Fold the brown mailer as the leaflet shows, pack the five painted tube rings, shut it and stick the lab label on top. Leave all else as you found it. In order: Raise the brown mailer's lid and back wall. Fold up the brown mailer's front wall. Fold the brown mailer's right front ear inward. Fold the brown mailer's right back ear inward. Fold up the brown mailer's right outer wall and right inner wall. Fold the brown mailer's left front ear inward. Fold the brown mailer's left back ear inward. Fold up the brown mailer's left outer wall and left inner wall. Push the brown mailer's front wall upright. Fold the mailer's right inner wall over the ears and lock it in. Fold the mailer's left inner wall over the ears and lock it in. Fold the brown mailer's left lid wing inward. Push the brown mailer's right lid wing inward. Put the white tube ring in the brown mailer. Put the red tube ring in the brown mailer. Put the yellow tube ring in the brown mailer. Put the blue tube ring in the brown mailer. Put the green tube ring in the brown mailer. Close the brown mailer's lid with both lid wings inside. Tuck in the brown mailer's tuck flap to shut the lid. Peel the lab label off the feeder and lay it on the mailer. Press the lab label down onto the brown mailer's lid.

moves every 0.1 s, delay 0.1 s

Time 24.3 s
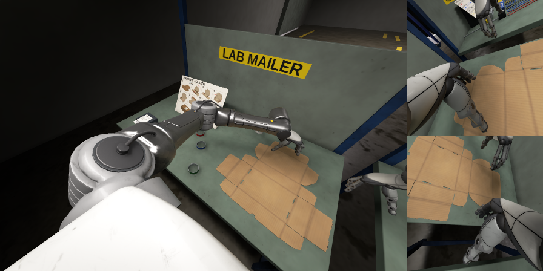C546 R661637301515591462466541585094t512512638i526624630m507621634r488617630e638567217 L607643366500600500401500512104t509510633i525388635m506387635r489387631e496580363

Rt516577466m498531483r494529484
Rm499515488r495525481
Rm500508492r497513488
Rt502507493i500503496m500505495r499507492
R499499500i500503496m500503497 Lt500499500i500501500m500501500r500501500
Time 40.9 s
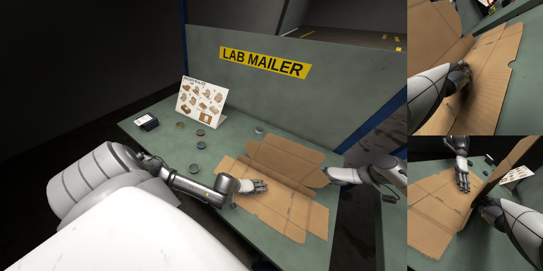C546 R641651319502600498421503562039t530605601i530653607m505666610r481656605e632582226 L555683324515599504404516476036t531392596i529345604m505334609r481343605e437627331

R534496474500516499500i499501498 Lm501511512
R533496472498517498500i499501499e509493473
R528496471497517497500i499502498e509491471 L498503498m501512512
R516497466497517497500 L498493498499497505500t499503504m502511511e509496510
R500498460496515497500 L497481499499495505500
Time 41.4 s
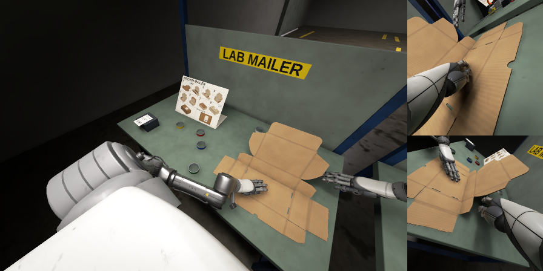C546 R657650305503600495443506582039t530605601i529655605m505666610r481656605e637579209 L554682324514599504404515476037t531393597i529345604m504334610r481343605e437627332

R484497457496513498500 L497472502499497505500t499502503m501510509
R472497457497511498500 L497469507499503505500m499503503
R470498461497509498500 L498476514499510504500m499493493
R475499469497507499500 L498484519500515504500m499490491
R486499483 L498488521500517504500m499492492
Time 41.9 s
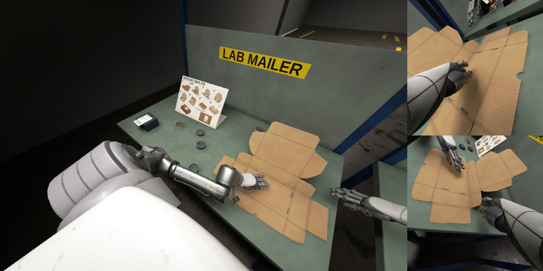C546 R648649284506599488463513592039t530605601i529655605m505666610r481656605e637575184 L553670328508600503402509481037t530396601i529345604m505340616r481343605e439616346

L499488521499518504500
R499500500 L499487520499518503500m500499498
L499487520499517503500m500500499
L498488518499516503500
L498489516499514503500
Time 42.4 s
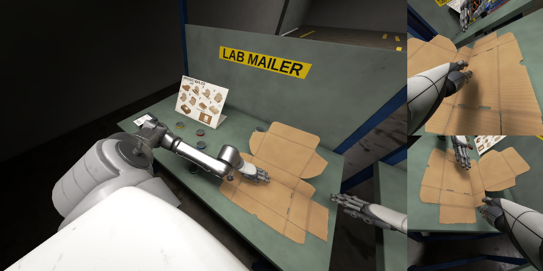C546 R646649281505599487464514592039t530605601i529655605m505666610r481656605e637574182 L552665337502600501401502512039t530396601i529345604m505335610r481343605e443595362

L498493510499509501500
hold
hold
hold
hold
L499499499
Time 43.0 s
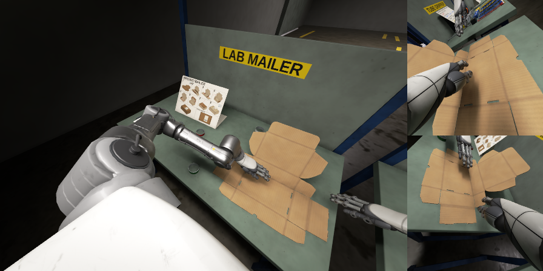C546 R646649281505599487464514592039t530605601i529655605m505666610r481656605e637574182 L552662341501600500403501522039t530396601i529345604m505335610r481343605e445588366

R499499499
L498499499
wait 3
Lt499503504i500502504m500500501
Lt494525521i499511513m501508508r501503503
Lt487561534i498524521m501526519r503511510
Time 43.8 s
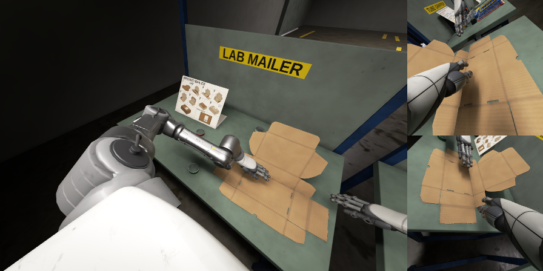C546 R646649281505599487464514592039t530605601i529655605m505666610r481656605e637574182 L552662341501600500403501522042t530398604i529346606m505335611r481343606e445588366

Lt482595528i497532523m502539521r505527520
Lt485584512i497530517m501539515r506529518
Lm501526507r504528513
Lt496525495i499509504m500513502r502518506
hold
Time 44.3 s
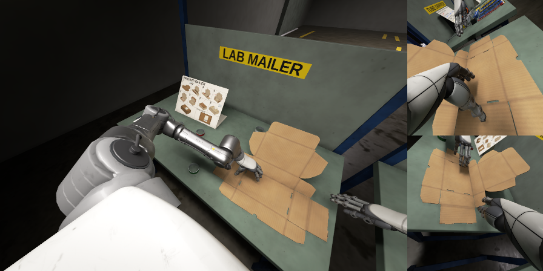C546 R646649281505599487464514592039t530605601i529655605m505666610r481656605e637574182 L552662341501600500403501522099t510499636i525385634m507383635r488377628e445588366

hold
B497496506
B489485520
B480472537
B475464547
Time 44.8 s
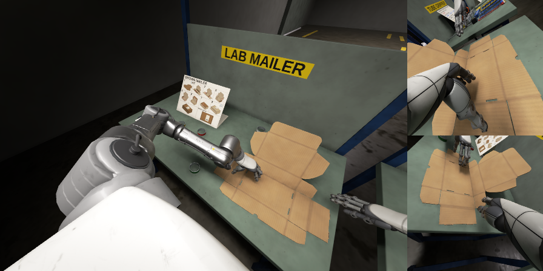C546 R645649280505599486464515592039t530605601i529655605m505666610r481656605e638574179 L552663340501600500403501522104t509510633i525388635m507387635r488387631e442588360

B476465546
B481473535
B491487517
hold
hold
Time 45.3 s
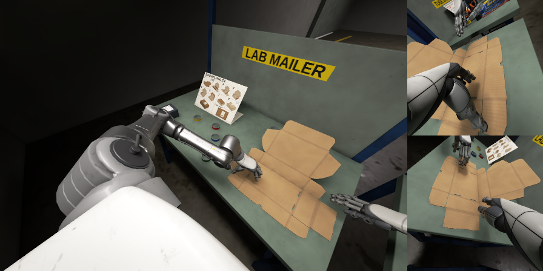C546 R646649282505599487464514592039t530605601i529655605m505666610r481656605e637575186 L552662343501600501403501523104t509510633i525388635m507387635r488387631e445588369

hold
hold
hold
hold
hold
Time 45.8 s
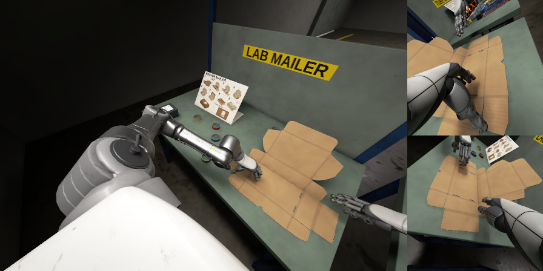C546 R645648281505599487464514592039t530605601i529655605m505666610r481656605e637574182 L552662341501600500403501522104t509510633i525388635m507387635r488387631e445588366

hold
hold
hold
R486501490499503499500 L513499501500504500500t501494501i500504501m500504500r500505500
R472504482497506499500 L529500504500508500500t501490501i500507501m500507500r500508500
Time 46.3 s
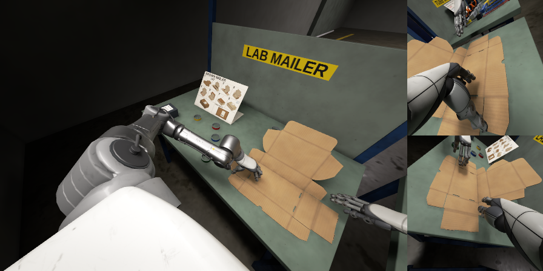C546 R645649281505599487464514592039t530605601i529655605m505666610r481656605e637574180 L552662341501600500403501523104t509510633i525388635m507387635r488387631e447588366

R462506477496508499500 L542500507500510500500t502488500i500510500m500510500r500510500
R458507475496509499500 L546501509500512500500t502490500i500510499m500510500r500510500
R455508473495509499500 L549500509500513500500t501497500i500508499m500505500
R454507473495509499500 L547500508500512500500t500498500i500503500m500505500r500505500
R453507474495510500500 L539504505501508500500t500497500i500501500m500501500
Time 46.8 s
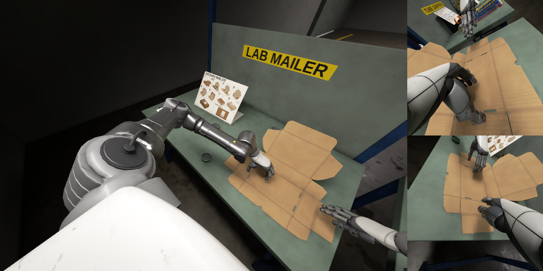C546 R625652268505597478479522595039t530605601i529655605m505666610r481656605e632578169 L575664345500600499409500542078t511496634i525403635m506400635r488401631e475579370

R452507476495510500500 L528510501501505500500t500491500i500504500m500502500
R450506482495510499500 L514517499t500499500i500501500m500502500
R448506489495510499500 L505520499500500499500
R448505499495510500500 L499520499m500502500
R448504507495510500500 L498518500
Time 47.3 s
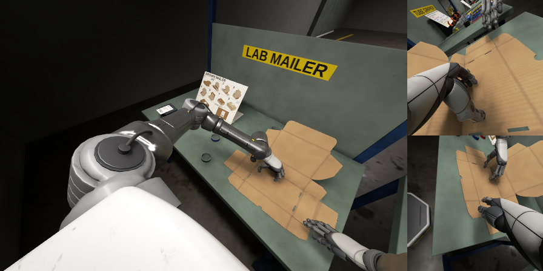C546 R600656259501595470498530595039t530605601i529655605m505666610r481656605e626592168 L586671346500600500412500548073t511493634i525404635m506403635r488403631e486583366

R448503514496509500500 L497515500
R450502519497508501500 L496515501m500499501
R452502522497509501500
R452502522496509501500
R451502522496509500500 Lm500498502
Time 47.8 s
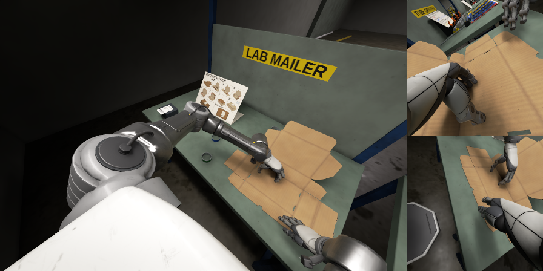C546 R574657267494593465514536592039t530605601i529655605m505666610r481656605e617613189 L587672347501600500412501548074t511495633i525405635m507405634r488403631e488584367

R452502522497508500500e472531549 Lt500498501i500499501m500497502
R452502523497509501500e469527547
R454503523497509501500 Li500498500
R459505524496510501500 Lm500497501
R468507522495509502500
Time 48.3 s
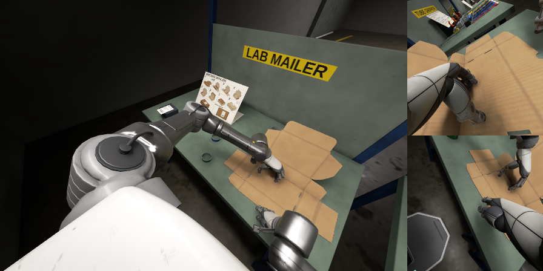C546 R549659278487591461529541586039t530605601i529655605m505666610r481656605e600628212 L588671347501600500412501548074t511495634i525405636m507405635r488403631e488584366

R481505514496506502500 Lm500496501
hold
hold
Lm499497502
Lm499496502
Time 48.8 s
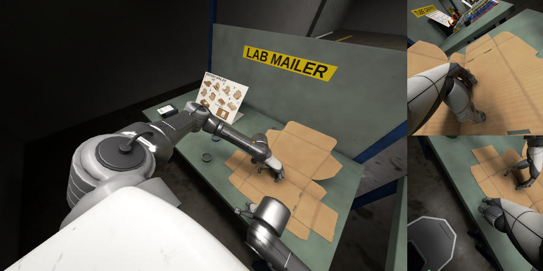C546 R542660283483589458534546582039t530605601i529655605m505666610r481656605e595630217 L588671347501600500412500547074t511494634i525404635m507404635r488403631e488584367

hold
R501500501
R502501501
hold
Lm499495502
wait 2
R501508503500501500500
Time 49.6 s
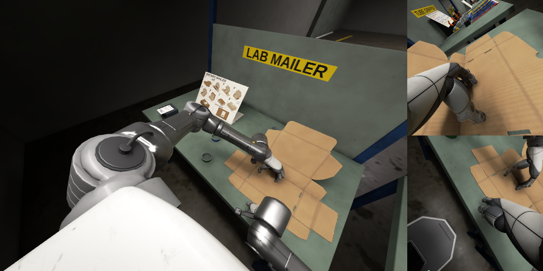C546 R543661283483589458534546582039t530605601i529655605m505666610r481656605e595630217 L588671347501600501412501548074t511494634i525404635m507404635r488403631e488584367

R502515505499501500500
R504515506499501501500
R506510507499501501500 Lm499494502
R507505508
R508504508
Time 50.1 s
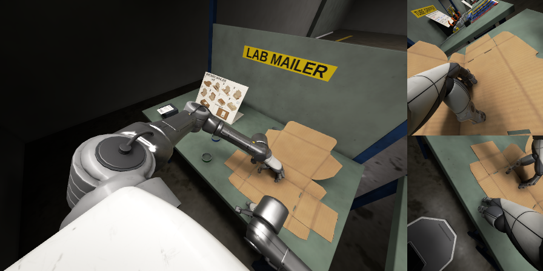C546 R544666286482589458535546581039t530605601i529655605m505666610r481656605e595630217 L588671347501600501412501548074t511494634i525404635m507404635r488403631e488584367

R510503509m499500501 Lt500499500
R510503509m499500500
Rm497504496
R506506503497501501500m496504496 Li500499501m499494503
R504509501501501499500m495506494
